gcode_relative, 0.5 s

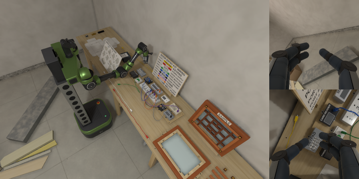R 787 -177 211, 3 -23 -97, -82 -56 10, 22, tips 0 -20 145, 12 19 147, -12 19 147. L 14 767 146, -77 59 -24, 55 42 -72, 22, tips 0 20 145, 12 -20 147, -12 -19 147. Base. Camera -28 -1220 1360, 33 52 -79, 85 -53 0

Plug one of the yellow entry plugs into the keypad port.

T1 G91 G1 X-1.2 Y-0.3 Z-45.0 A0.0 B0.0 C0.0 S22.6
T2 G91 G1 X-0.3 Y0.1 Z-43.9 A0.0 B0.0 C0.0 S22.1
